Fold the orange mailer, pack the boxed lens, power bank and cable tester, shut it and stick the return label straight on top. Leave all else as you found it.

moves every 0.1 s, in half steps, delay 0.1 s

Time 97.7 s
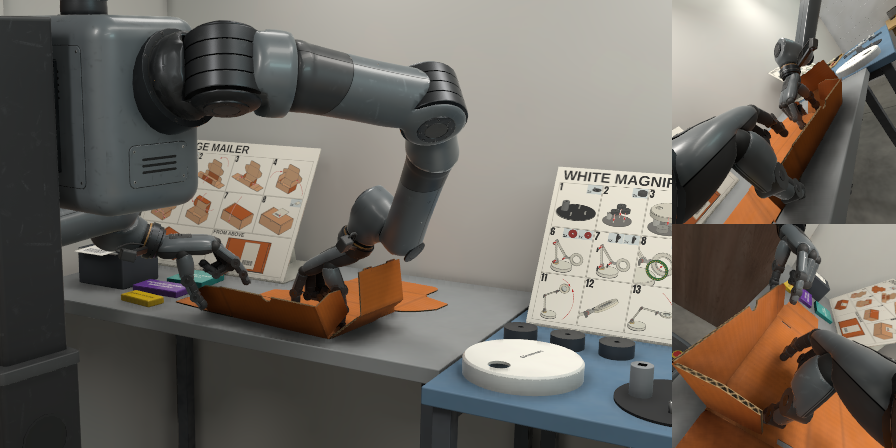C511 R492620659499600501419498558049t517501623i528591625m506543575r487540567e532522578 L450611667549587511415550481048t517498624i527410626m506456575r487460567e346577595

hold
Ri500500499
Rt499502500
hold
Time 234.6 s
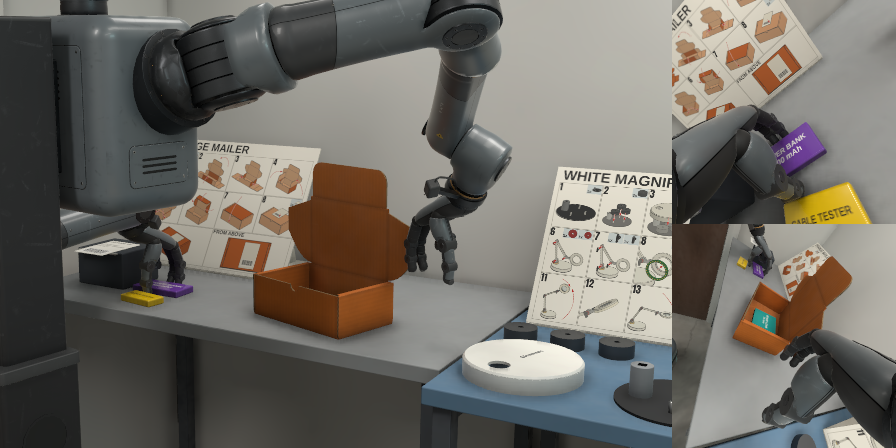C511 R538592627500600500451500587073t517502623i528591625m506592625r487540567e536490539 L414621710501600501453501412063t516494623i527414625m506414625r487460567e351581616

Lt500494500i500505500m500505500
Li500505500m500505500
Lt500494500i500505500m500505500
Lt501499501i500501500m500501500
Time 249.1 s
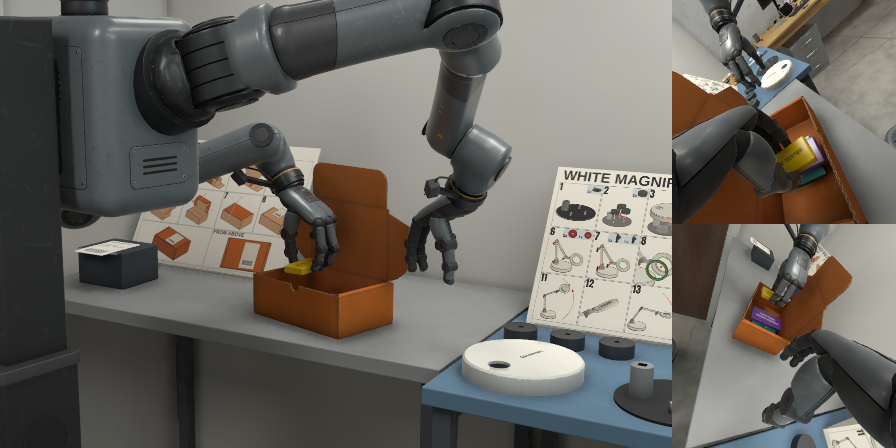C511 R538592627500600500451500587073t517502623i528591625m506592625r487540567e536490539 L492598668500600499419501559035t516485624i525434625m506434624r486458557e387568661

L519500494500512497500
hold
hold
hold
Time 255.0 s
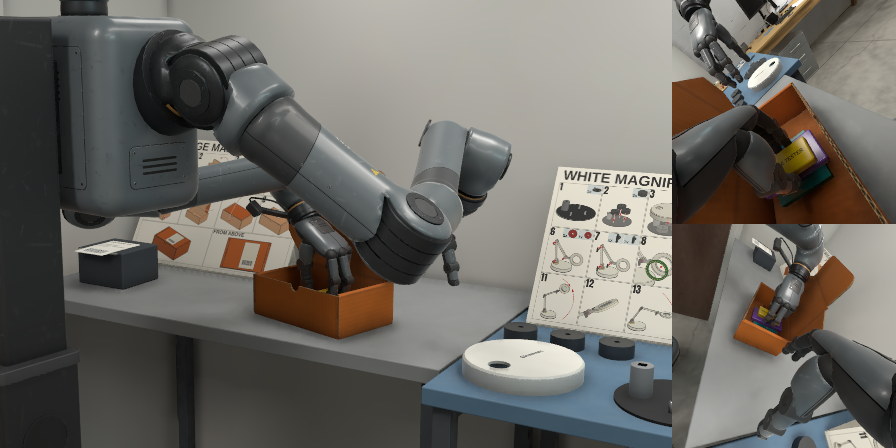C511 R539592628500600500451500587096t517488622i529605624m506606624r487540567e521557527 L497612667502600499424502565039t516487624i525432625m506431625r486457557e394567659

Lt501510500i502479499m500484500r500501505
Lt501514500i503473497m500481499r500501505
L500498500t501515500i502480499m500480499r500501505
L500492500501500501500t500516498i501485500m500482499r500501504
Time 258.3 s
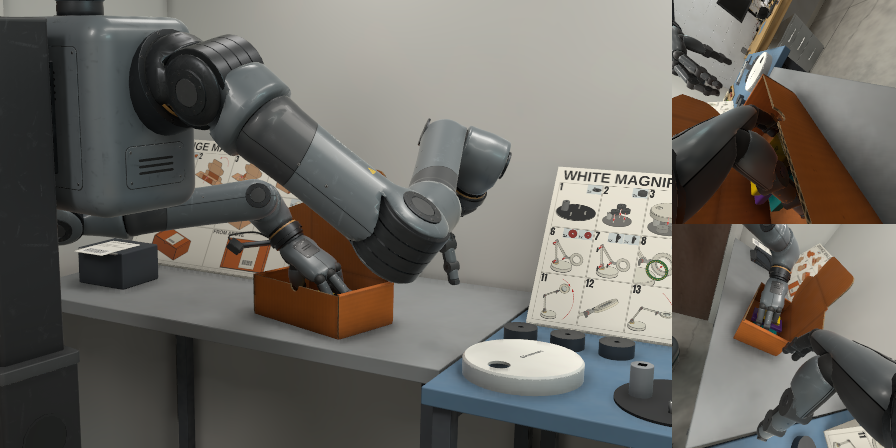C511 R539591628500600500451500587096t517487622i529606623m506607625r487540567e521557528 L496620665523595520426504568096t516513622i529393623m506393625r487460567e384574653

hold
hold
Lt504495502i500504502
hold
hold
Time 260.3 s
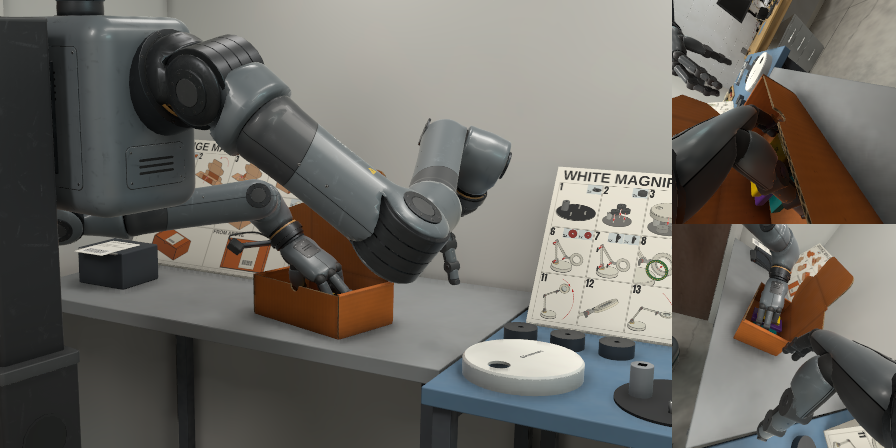C511 R539591628500600500451500587096t517487622i529606623m506607625r487540567e521557528 L496620665523595520427504568096t517514622i529394623m506393625r487460567e384574653

R509506510504502502500 L499536501502492509500t504491503
R520506525514508506500 L500536500504490507500
R529508538525514513500 L501534501504488507500
R539514546536518516500 L503534503502488509500
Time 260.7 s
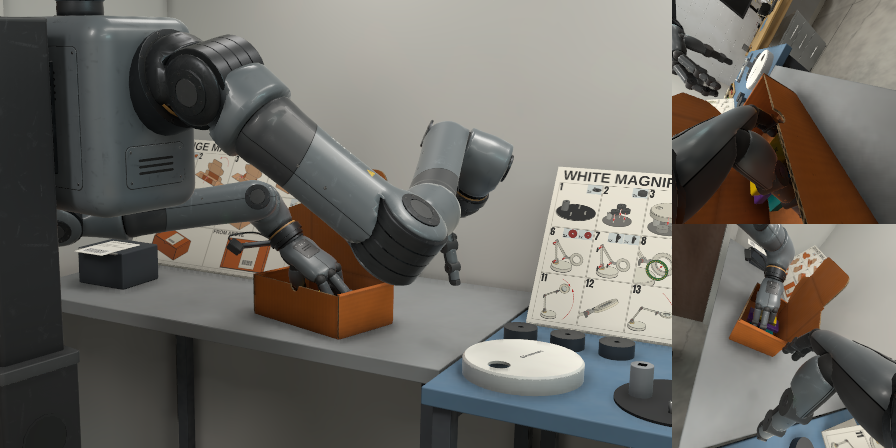C511 R540592630499600505454495588096t517487622i529606623m506607625r487540567e521558528 L496620665522595520424504565096t515513622i529393623m506393625r487460567e383574653

R541520549540520518500 L503532503502486509500t507492503
R536522549537520518500 L503532503504486507500
R519518545530516513500 L503532503504486507500t508493502i500504501
R494512535515508505500 Lt509494502
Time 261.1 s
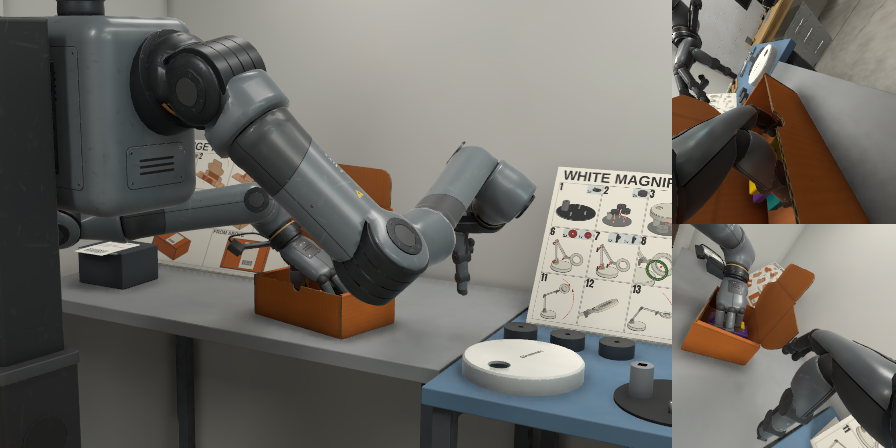C511 R546594641489594533469465588096t517487622i529605624m506607625r487540567e515565532 L496620665521595522421504561096t515511622i529393623m506393625r487460567e383575651

R480508523
R489506512 L498532504501494507500t509494502i500504501
Lt509495502
Lt509495502
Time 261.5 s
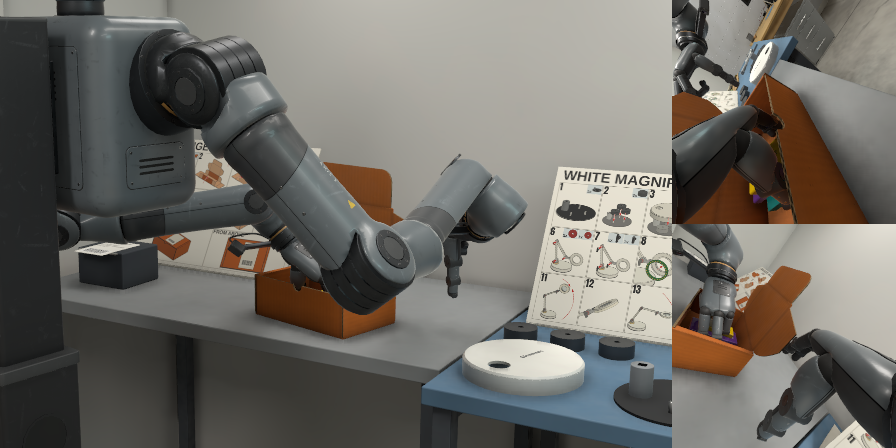C511 R544595646488591540473458587096t517487622i529606623m506607625r487540567e512568533 L497620664521595522420504560096t515512622i529395624m506393625r487460567e383575651

Lt509495502
Lt509495502
Li500502500
R503504506 Li500502500
Li500501500
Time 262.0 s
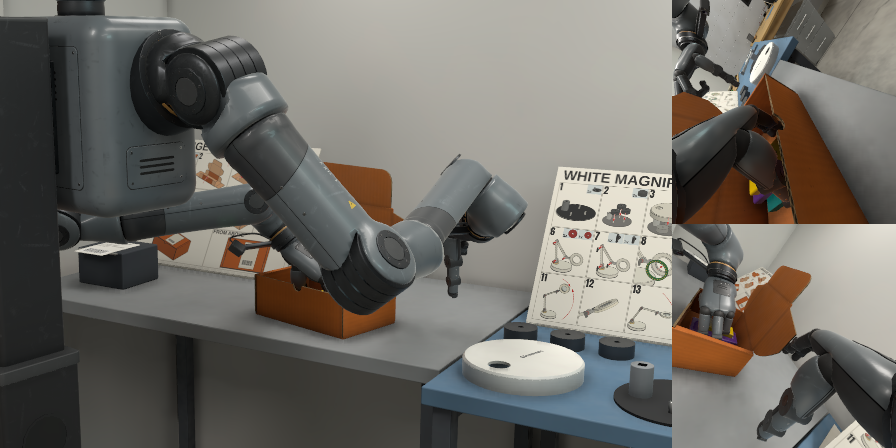C511 R544595646488591540473458587096t517487622i529606623m506607625r487540567e512568533 L497620664521595522420504560096t517512622i529395624m506393625r487460567e383575651

Lt509496502
Li500500499
Lt509497501i500499499
hold
Li500498499
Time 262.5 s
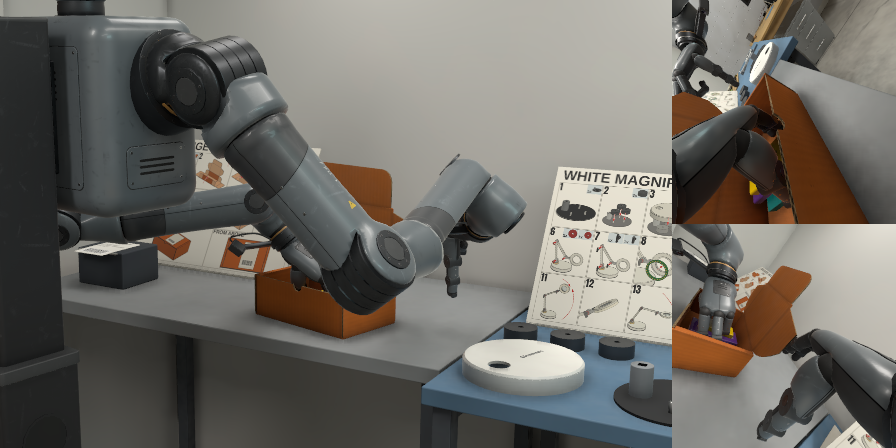C511 R544595646488591540473458587096t517487622i529606623m506607625r487540567e512568534 L497620664520595522420503560096t517512622i529395624m506393625r487460567e383575651

hold
Lt508497501i500497498
Lt508498501i500497498
Li500496498
hold
Lt508499501i500496498
Li501495498
Lt508500500i501495497
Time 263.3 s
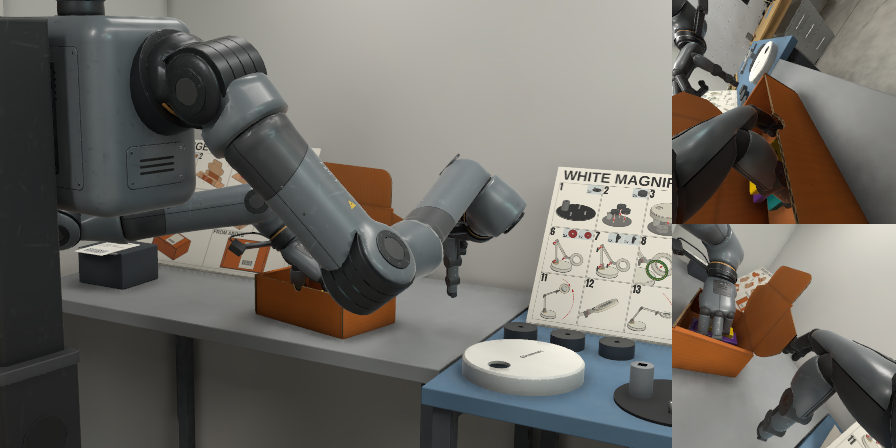C511 R543595646488591540473458587096t517487622i529606623m506607625r487540567e512568534 L496620665520595523420503559096t517511622i529394623m506393625r487460567e383575651

Lt507500500
Lt507501500
hold
Lt506502500
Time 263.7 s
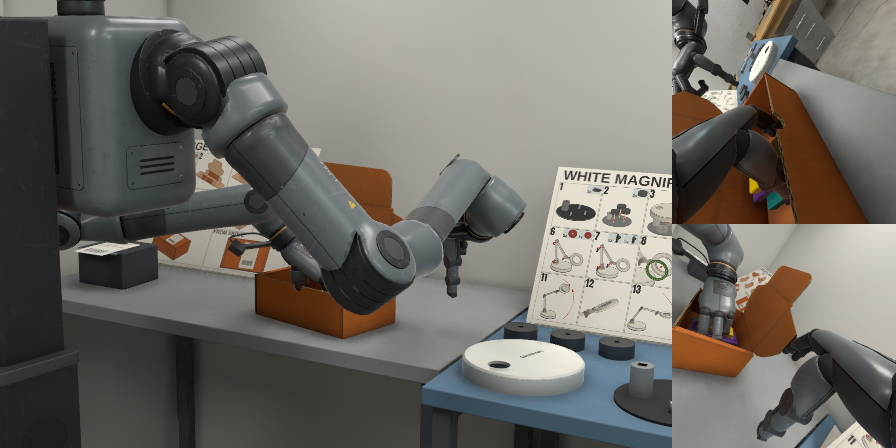C511 R543595646488591540473458587096t517487622i529606623m506607625r487540567e512568534 L496620665520595523419503559096t518511622i529393623m506393625r487460567e383575651

Li501495497
Lt506502499
hold
hold
Lt506503499
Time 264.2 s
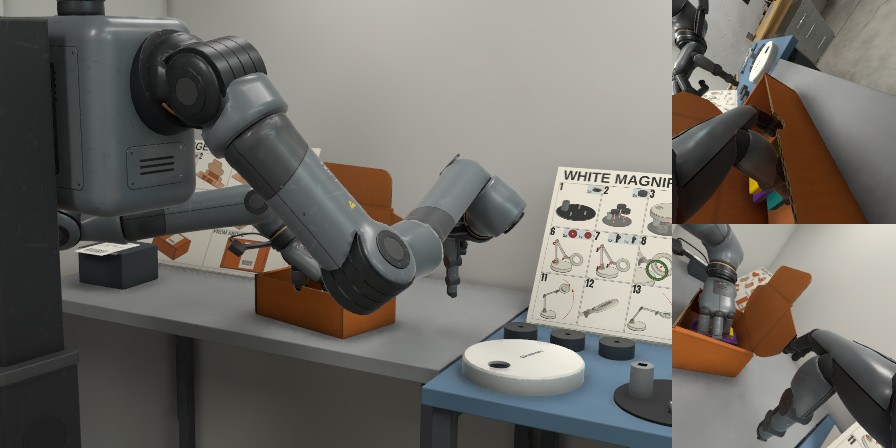C511 R543595646488591540473458587096t517487622i529606623m506607625r487540567e512568534 L497620665520595522419503559096t518511622i529393623m506393625r487460567e383575651

Li501494497
Lt505503499
hold
Lt505504498
Li501494497
Lt504506498
Lt504505498i501494497
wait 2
Lt503503499
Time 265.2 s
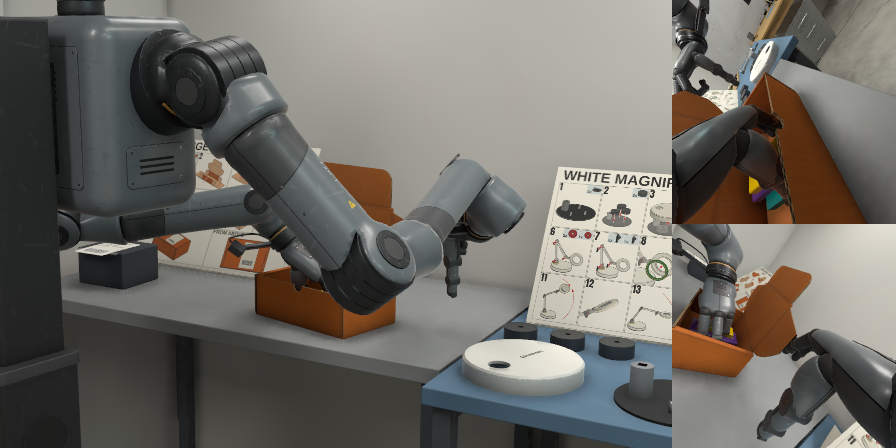C511 R543595646488591540473458587096t517487622i529606623m506607625r487540567e512568534 L496620665520595522419504559096t518515620i529392623m506393625r487460567e383575650

Li501494497
Lt502503499
hold
hold
hold
Lt502502499
hold
Lt501502499
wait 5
Lt501503499
hold
hold
hold
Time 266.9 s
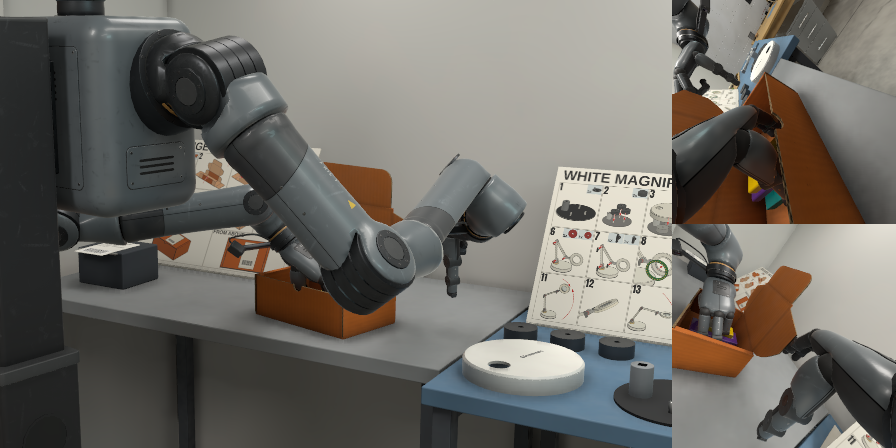C511 R543595646488591540473458587096t517487622i529606623m506607625r487540567e512568534 L496620665520595522419504558096t517515620i529392623m506393625r487460567e383576650

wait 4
R498506486500508500500
R487506471500516500500
R476504468500512503500 Lt501502499
R467504473500506503500
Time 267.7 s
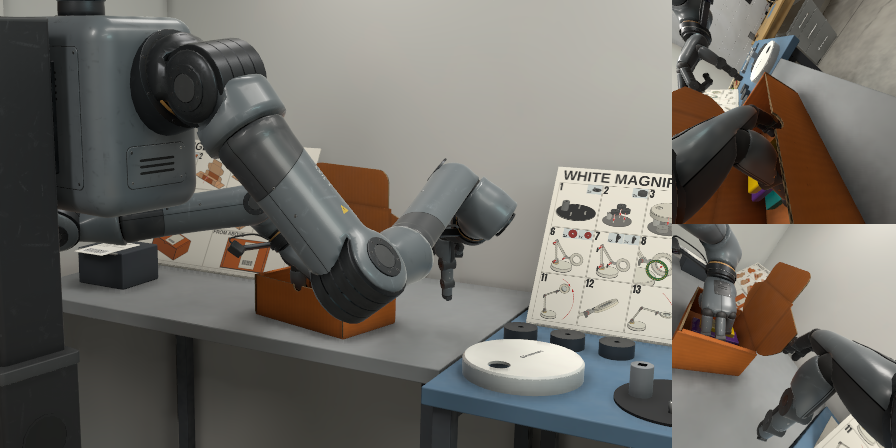C511 R541595642491591541479458588096t517487622i529606623m506607625r487540567e509570528 L496620665520595522419504558096t517515620i529392623m506393625r487460567e383576650

R463506480500502500500 L500530506
R457504485
R454504491
R455504495i500502499
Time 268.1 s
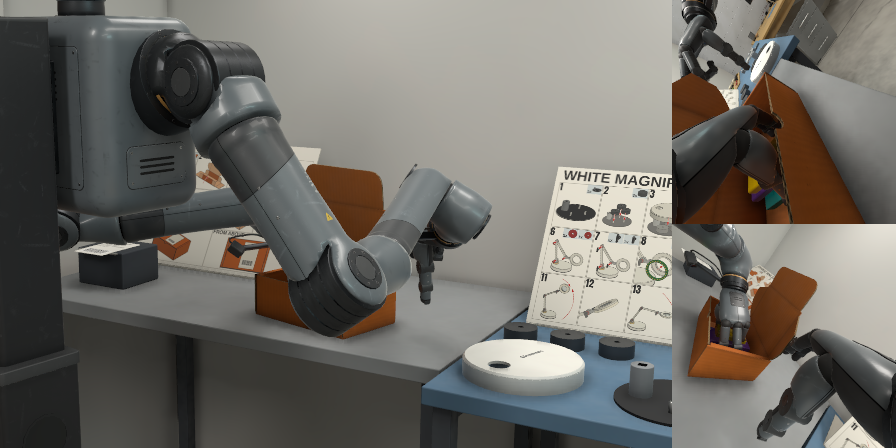C511 R532595637492591541481458589096t517487622i529605624m506607625r487540567e503571520 L496620665520595522419504558096t517515620i529392623m506393625r487460567e383576650

R455504503
R456504510
R459506523
R467506532
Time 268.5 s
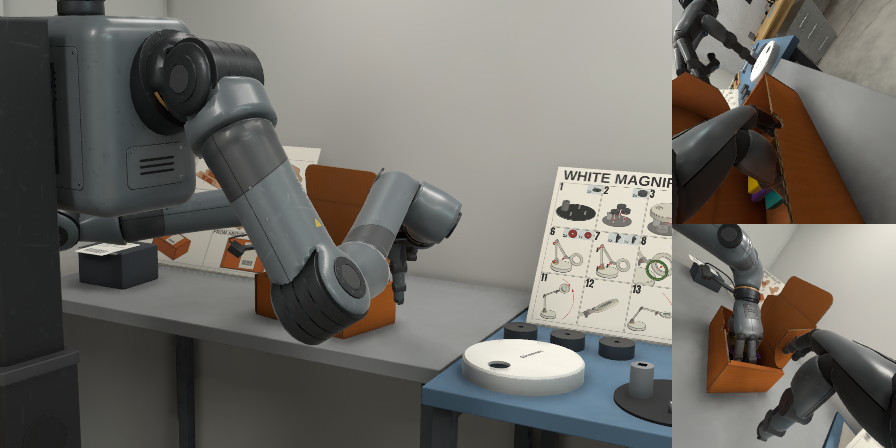C511 R522595637492591541481458589096t517487622i529606623m506607625r487540567e498572517 L496620665520595522419504558096t517515620i529392623m506393625r487460567e383576650

R478504536499498501500i500502499 Lt500502499
R487504533
R496504522
R502504511i500499500 Li501495497
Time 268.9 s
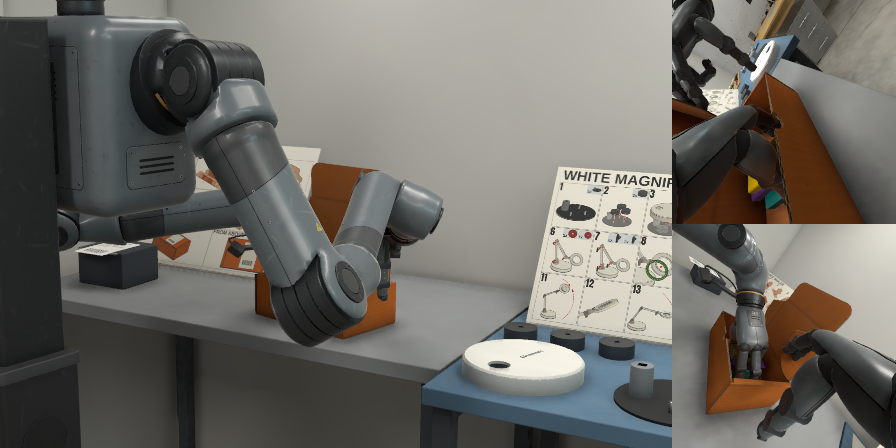C511 R516595644491591541481458589096t517487622i529606623m506607625r487540567e497575521 L496620665520595522419504558096t517514620i529392623m506393625r487460567e383576650

Ri500498501
Ri500496501
Ri500500501 Lt501503499
Ri500502500m500502499
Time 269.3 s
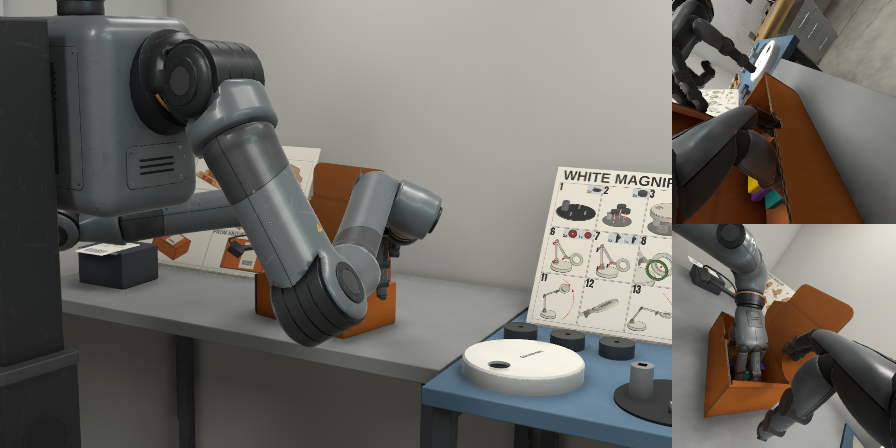C511 R516595644491591541481458589096t517487622i529603624m506606625r487540567e497575522 L496620665520595522419504558096t516514620i529392623m506393625r487460567e382576650

hold
Li501495497
Li501495497
Li501495497
Ri500502499 Li501495497
Li501496497
hold
Ri500502499m500502500 Lt502502499
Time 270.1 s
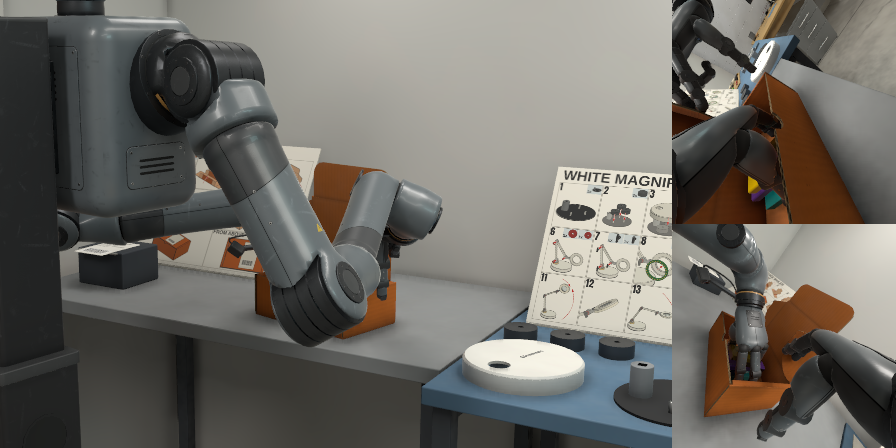C511 R516595644491591541481458589096t517487622i529604624m506607624r487540567e497575522 L496620665520595522419504558096t516515620i529392623m506393625r487460567e383576650

hold
hold
hold
hold
Lt501503499
hold
hold
hold
hold
Lt501502499
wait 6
Rm500503500
hold
hold
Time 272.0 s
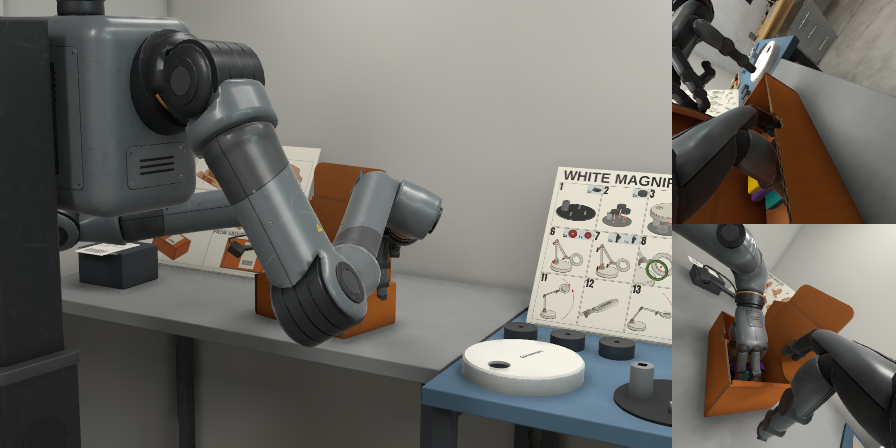C511 R516595644491591541481458589096t517487622i529602625m506607625r487540567e497575522 L496620665521595522419504558096t517515620i529392623m506393625r487460567e383576650

hold
Rm500502499
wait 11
Rm500502500
hold
Li500496498
hold
hold
hold
hold
hold
hold
hold
Rm500501499 Lt501503499
hold
hold
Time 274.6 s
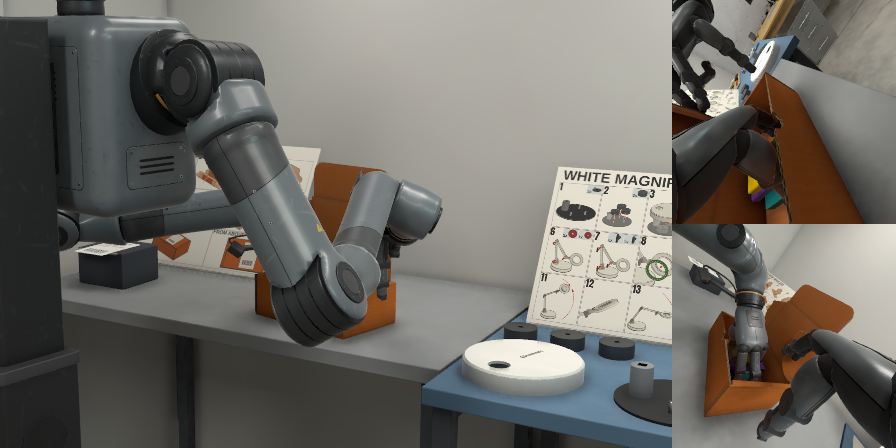C511 R516595644491591541481458589096t517487622i529603625m506607625r487540567e497575522 L496620665521595522419504558096t517515620i529392623m506393625r487460567e383576650

Lt502502499
hold
Rm500502500
Lt501503499
hold
hold
hold
hold
Rm500502500
Lt501502499
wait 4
R502504514
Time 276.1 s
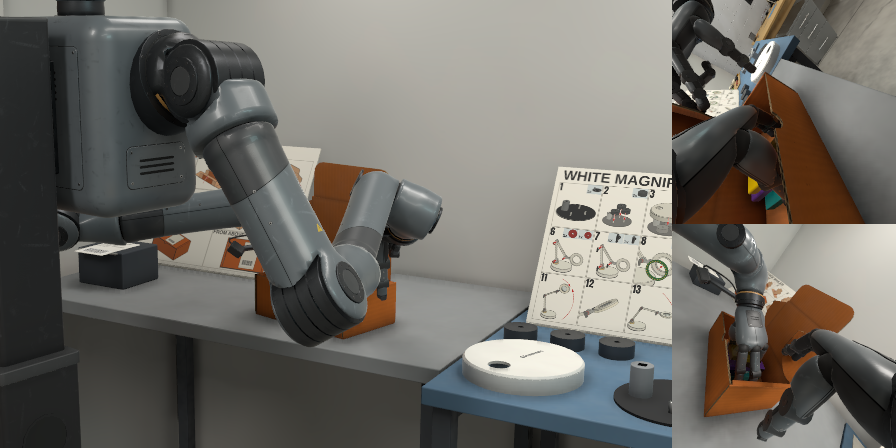C511 R516595644491591541481458589096t517487622i529603624m506607625r487540567e497575522 L496620665521595522419504558096t517516619i529392623m506393625r487460567e382576650

R502504517 L500528506
R507504496 L500518506
R513504470 L498508504
R512504454 L500498503
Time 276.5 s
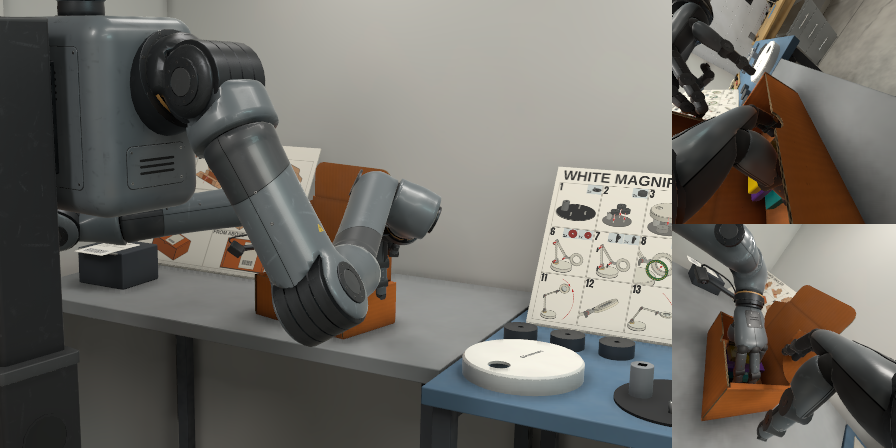C511 R516595645491591541481458589096t517487622i529603624m506607625r487540567e497575522 L496620665520596521419504558096t517516619i529391622m506393625r487460567e382576650

R505502449e482490457 L501484501501498507500t500501500
R489504446m500499500e474490453 L503456503492500512500t499497502
R474506451499498499500e471488453 L500428503482504519500i500500499
R464504478496490493500 L496414504475506523500t500496503i500502501
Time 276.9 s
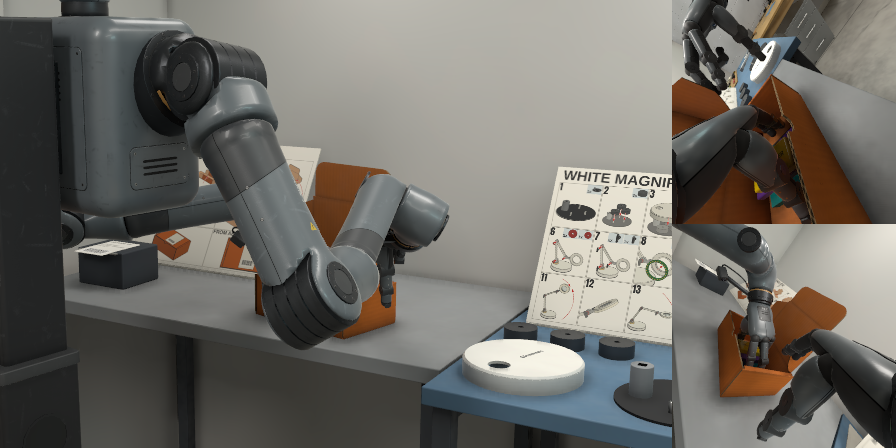C511 R517596633491591541481458589096t517487622i529603624m506609624r487540567e494573512 L496616665515597519419501558096t517517619i529391622m506393625r487460567e384574653

R458504513492482485500m500499500 L488416511473504521500
R456502556487474477500 L457436530477496510500
R453500588483468469500 L424454553482486495500e438506502
R450498599483466467500 L400472566488480487500e407518487
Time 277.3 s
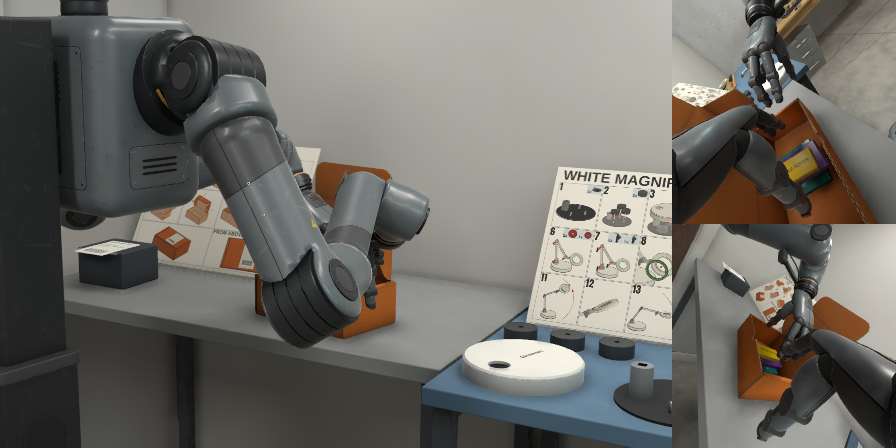C511 R509597635496594535466466587096t517487622i529603624m506607624r487540567e497572514 L492598667503600502420502559096t517513622i529394623m506393625r487460567e388568660

R448496598485466468500 L392480568491478484500
R451498592485466468500 L393482567490476482500
R458506581486468470500 L403484569492476483500
R470532559491478478500 L419490584492476483500
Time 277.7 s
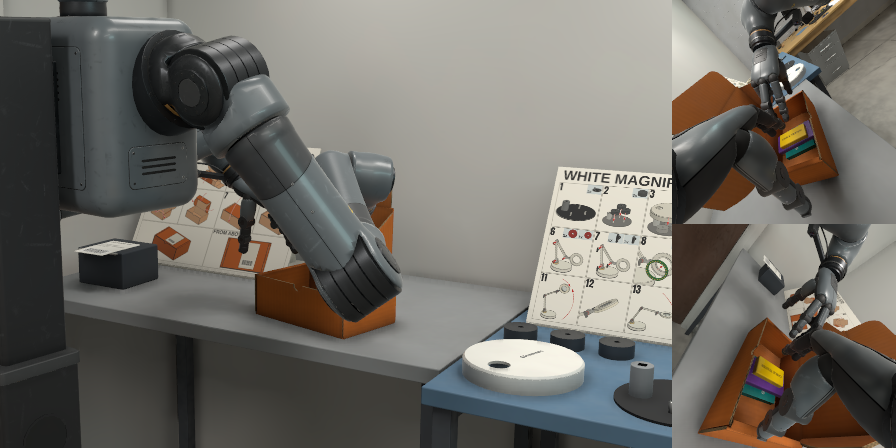C511 R498597657513596524437489577096t517487622i529604624m506607624r487540567e509571542 L469593682516599495412517544096t517513622i529394623m506393625r487460567e367571656

R484558533496490490500e485508537 L440498597491476481500
R495576512 L480508607491476481500
R499580501 L518516607492476483500
R503568500 L545520589495478486500
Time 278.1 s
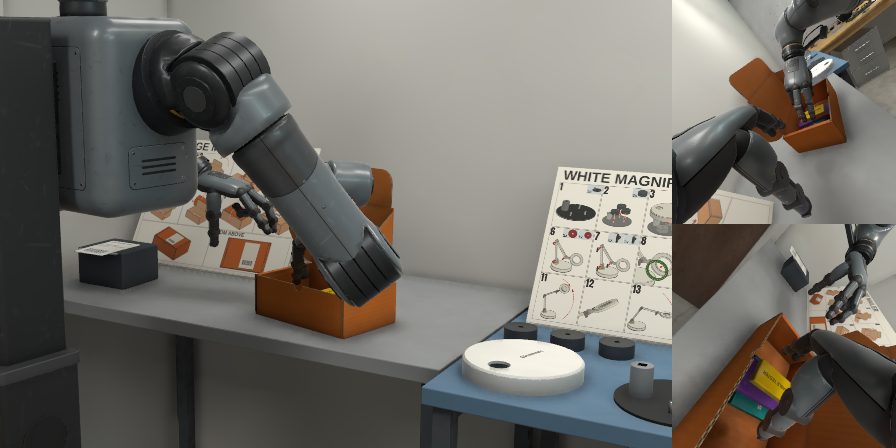C511 R493608666521596521429500570096t517487622i529604624m506607624r487540567e509572553 L457592703532595493409532525096t517513622i529394623m506393625r487460567e360571654

R501552499 L558522564496480487500
R501534499 L551514518498488491500
R500524497 L536504483
R499526496 L519500480
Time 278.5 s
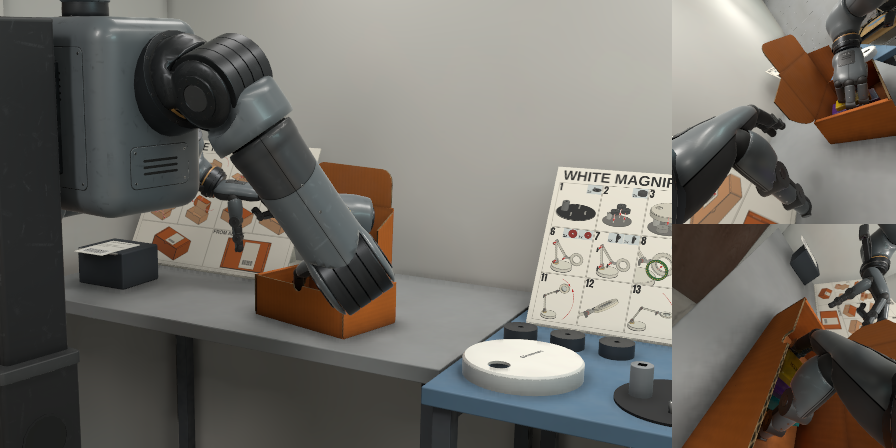C511 R494619666520596522429499570096t517487622i529604624m506607624r487540567e506574552 L468596716541591493410542512096t517513622i529394623m506393625r487460567e370571657

R500532497
Ri500502499
R499532499i500503499
Rt501501501
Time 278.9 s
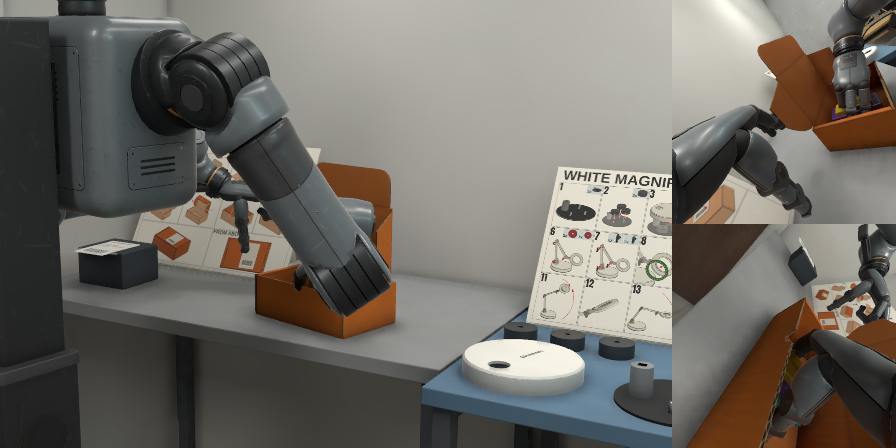C511 R494620666519595524429496570096t516486621i529604624m506607624r487540567e506574551 L470596713542591494410542512096t517513622i529394623m506393625r487460567e371571656

Rt502502501
Ri500504498
hold
R500532497 L501504507
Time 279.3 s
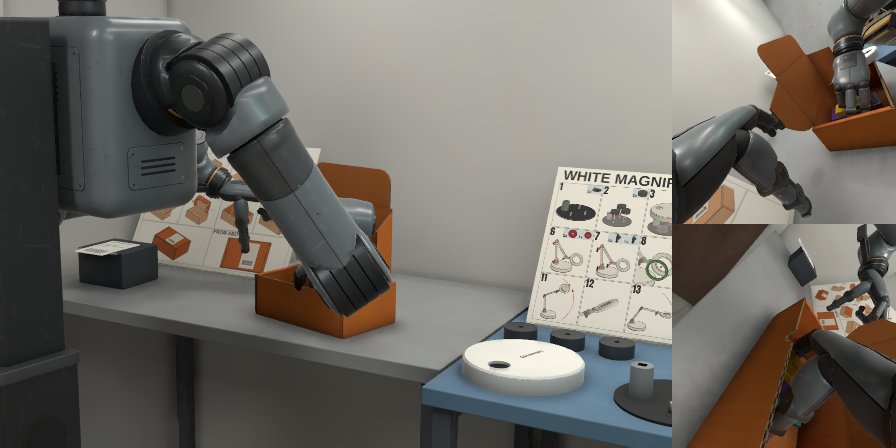C511 R494620666519595524429496570096t516486621i529605624m506607624r487540567e506574551 L470596713542591494410542512096t517513622i529394623m506393625r487460567e371572656

Rt503502501i501505498 L504506510
Rt503503501
Ri501506498
hold
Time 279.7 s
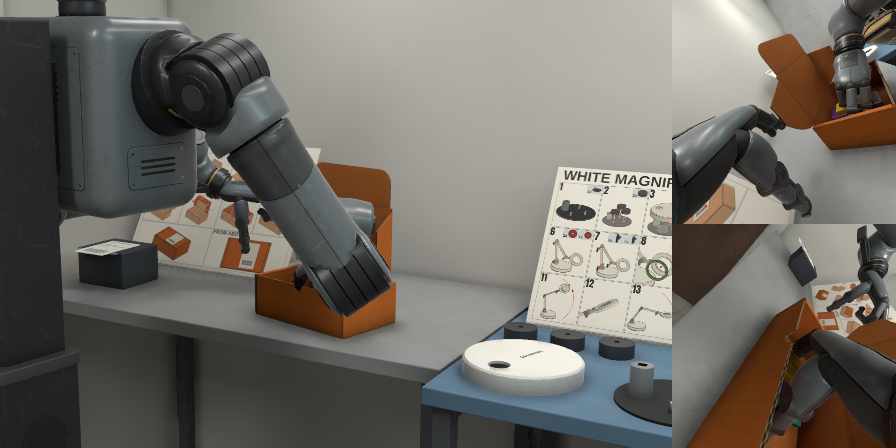C511 R494620666519595524429496570096t516486621i529604624m506607624r487540567e506574551 L470596714541591494410542512096t517513622i529394623m506393625r487460567e371571657

Rt504503501
hold
hold
Rt504503500
Rt504505500
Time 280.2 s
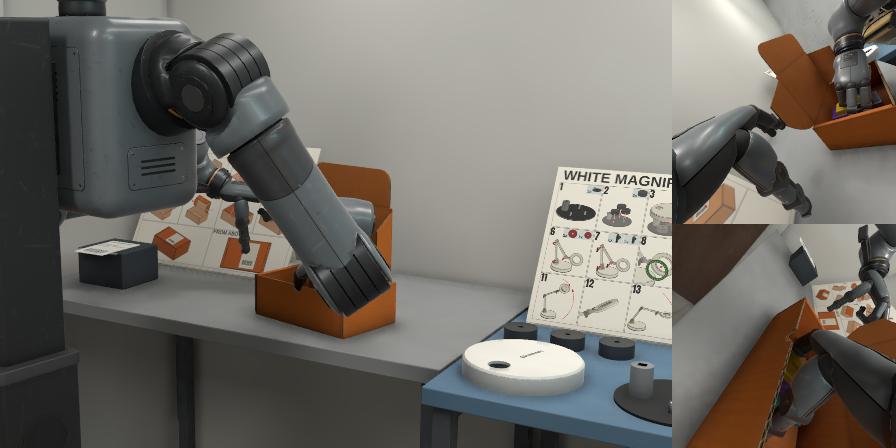C511 R494620666519595524429497570096t516487621i529607623m506607624r487540567e506574551 L470596714541591494410542512096t517513622i529394623m506393625r487460567e371571657

Rt504505501
hold
hold
Ri500501499
Rt505505501
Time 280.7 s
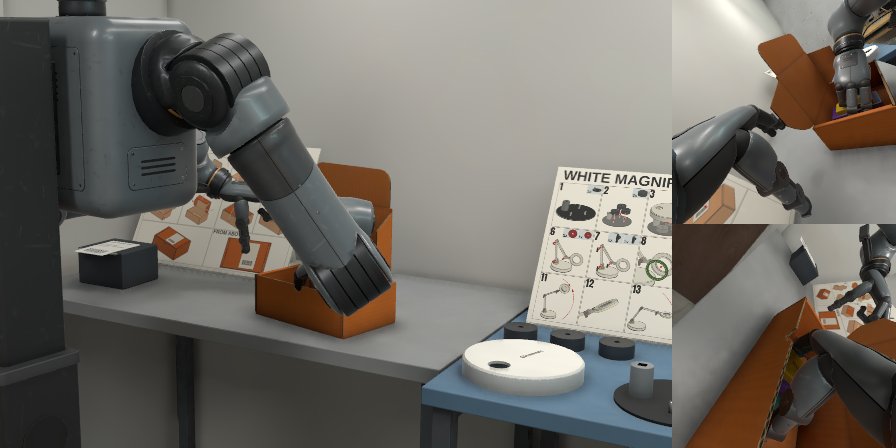C511 R494620666520595523429498570096t516487621i529608623m506607624r487540567e506574552 L470596714541591494410542512096t517513622i529394623m506393625r487460567e371571657

Ri500501500
Rt505505501
Ri500498501
hold
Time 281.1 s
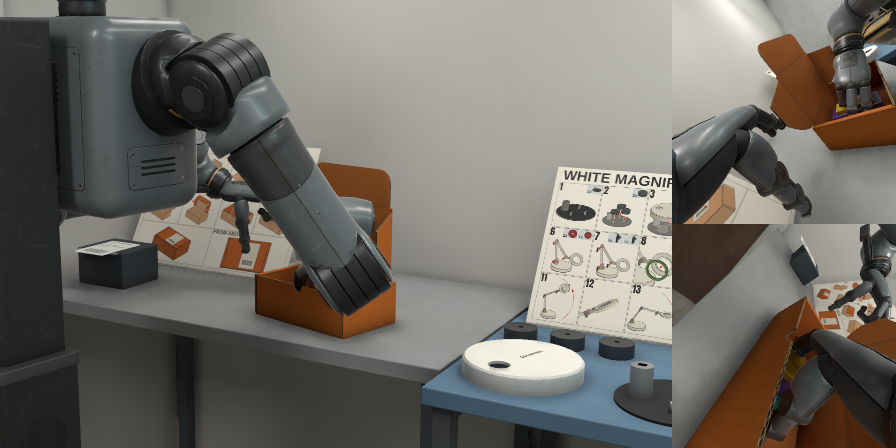C511 R494620666520595523429498570096t517487621i529609622m506607624r487540567e506574552 L470596714541591494410542512096t517513622i529394623m506393625r487460567e371571657

Ri500497501
hold
Ri500496501
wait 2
Ri499495502
R499532499i499494502
hold
Ri499493502
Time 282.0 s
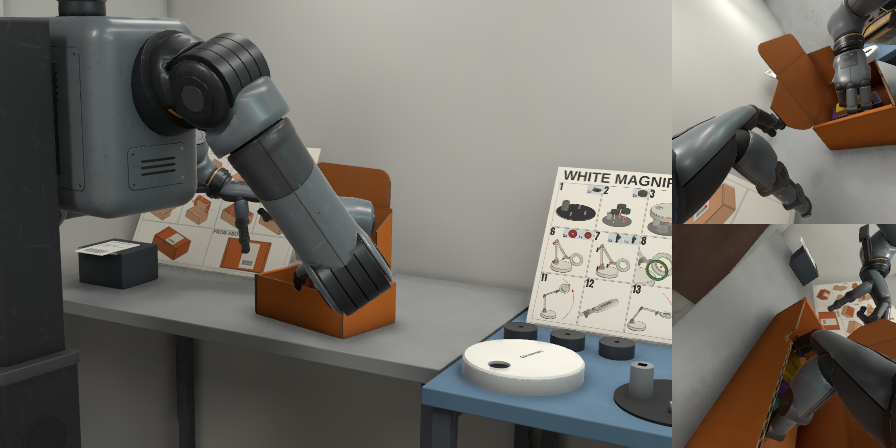C511 R494619666520595523429497570096t517487621i529608622m506607624r487540567e506574552 L470596714541591494410542512096t517513622i529394623m506393625r487460567e371571657

Ri499492502
Ri499490503
Ri499489503
Ri499487503
Ri499486504
Ri498485504
hold
L497502494
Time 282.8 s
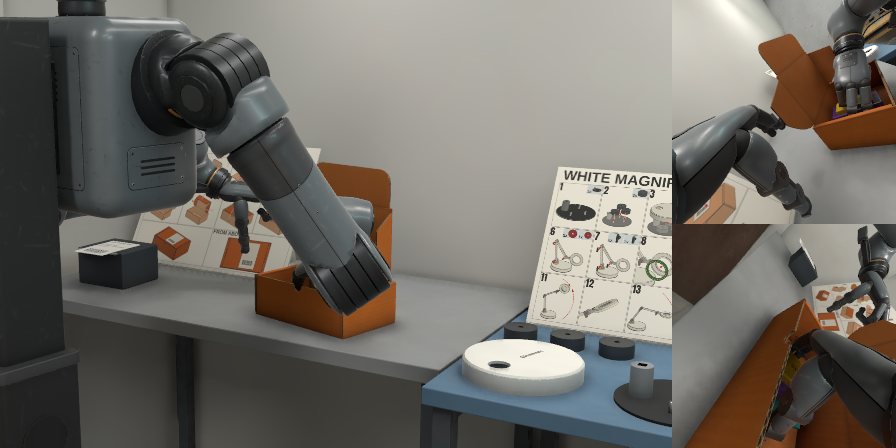C511 R493619666519595524429497570096t518487621i529605624m506607624r487540567e506574552 L470596714542591494410542512096t517513622i529394623m506393625r487460567e371571657

Rt503505501 L490500477
L486500464
L487500455500502500500e476518465
L491500451
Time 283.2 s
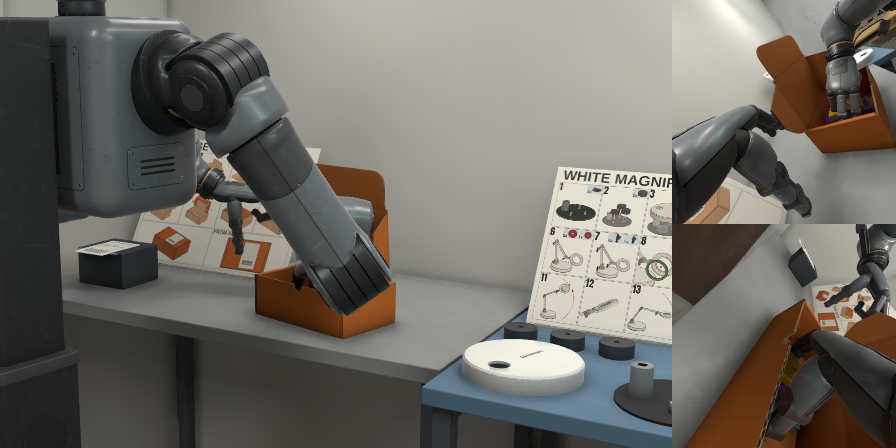C511 R493619666519595524429497570096t518487621i529604624m506607624r487540567e506574552 L467596708542591495410542511096t517513622i529394624m506393625r487460567e367573653

L496502450
L503504449
L510504451
Rt502504501 L521504454
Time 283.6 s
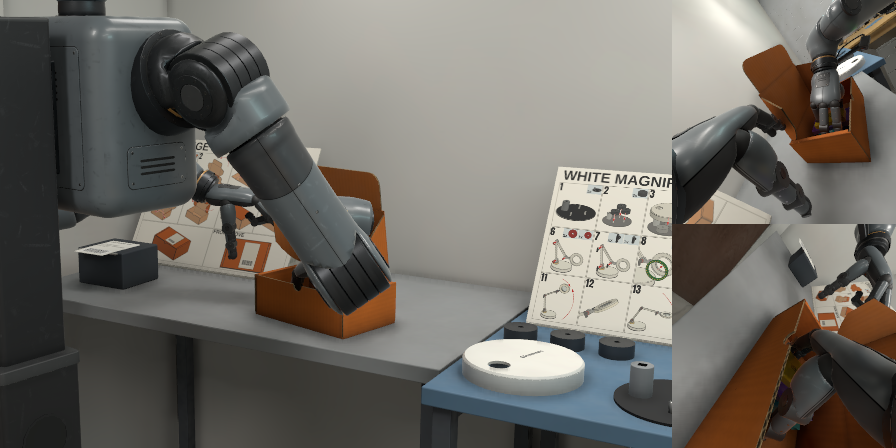C511 R493619666519595524429497570096t518487621i529604624m506607624r487540567e506574552 L465595697542591495410542511096t517513622i529395624m506393625r487460567e362577645

L535504461i500498499
L541504474
L543504485i500497499
L534504493
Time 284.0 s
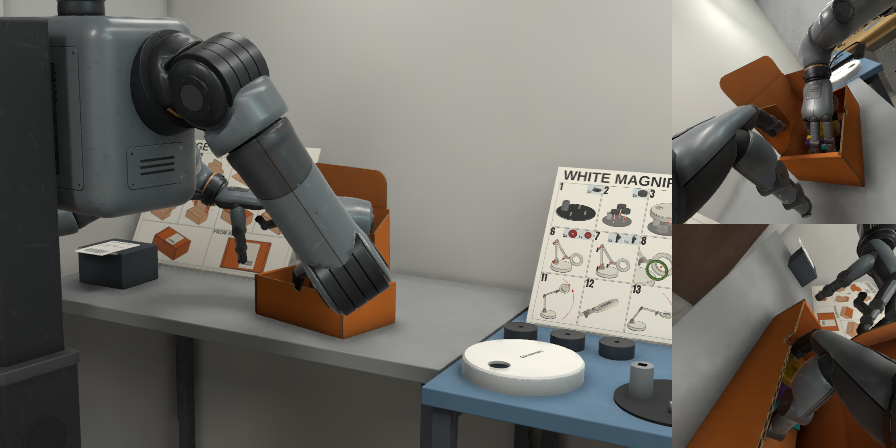C511 R493619666519595524429496570096t517487621i529604624m506607624r487540567e506574552 L472595689542591494410542512096t517513622i529397624m506394625r487460567e364579642

Li500497499
Lm500497499
L504504504500500500500i500501500m500496499
hold
